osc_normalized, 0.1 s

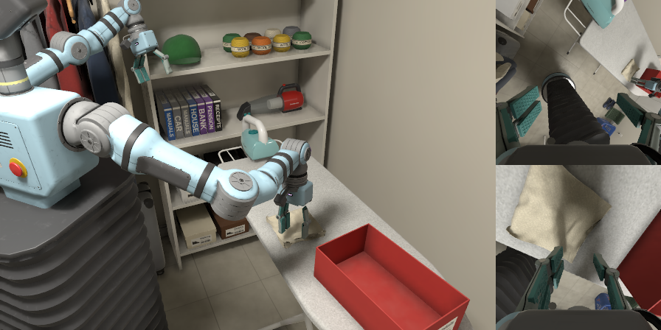R 291 -549 939, -8 -6 -99, -23 -97 7, 52. L 520 17 1235, -8 -34 -94, -12 -93 35, 120. Camera -481 -766 1624, 78 36 -52, 40 -92 -3

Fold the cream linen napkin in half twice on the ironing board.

[0.010, -0.001, 0.005, -0.005, -0.011, -0.119, 0.15, 0.000, 0.000, 0.000, 0.000, 0.000, 0.000, -1.00]
